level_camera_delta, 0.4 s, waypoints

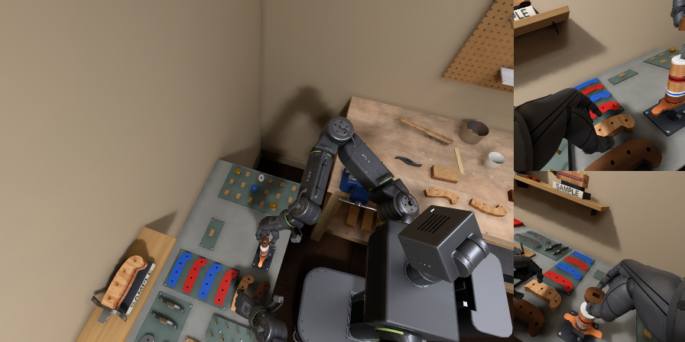R 20 934 280, -15 92 -37, -95 -3 31, 14, tips 13 21 104, 12 57 105, 6 37 53, -9 36 47, -18 36 43. L -35 1039 127, 10 92 39, 93 5 -37, 24, tips 13 -14 104, 13 -64 106, 6 -36 62, -8 -34 55, -18 -33 50. Base. Camera 1122, -1 86 51, 100 1 0

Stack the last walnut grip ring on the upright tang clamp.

R500521500501498500486t501515496i503486496m500500501r500500500l500500500 L500500500500500500500t500500500i500500500m500500500r500500499l500500500 B500500500
